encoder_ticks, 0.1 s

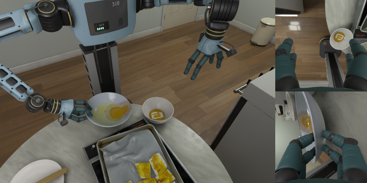R joints 63 92 -112 117 -24 32 -119, 318 -230 71, 21 80 -56, -14 -54 -83, 0, tips 18 -5 130, 19 9 129, -19 9 130, -19 -6 130. L joints 103 38 -92 81 -81 98 -46, 536 192 307, 0 0 -100, 0 -100 0, 112, tips 19 66 131, 19 -66 131, -19 -66 131, -19 66 131. Torso joints 702. Camera 868 -299 719, -60 36 -71, 51 86 0
2765,3090,768,3378,1779,2407,698,0,18,-5,130,19,9,129,-19,9,130,-19,-6,130,3222,2478,1004,2974,1130,3160,1526,112,19,66,131,19,-66,131,-19,-66,131,-19,66,131,702

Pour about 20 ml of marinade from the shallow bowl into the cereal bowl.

2740,3046,753,3336,1838,2386,621,0,19,20,113,19,-23,109,-20,-26,106,-19,32,95,3222,2479,1004,2977,1130,3160,1527,112,19,66,131,19,-66,131,-19,-66,131,-19,66,131,702
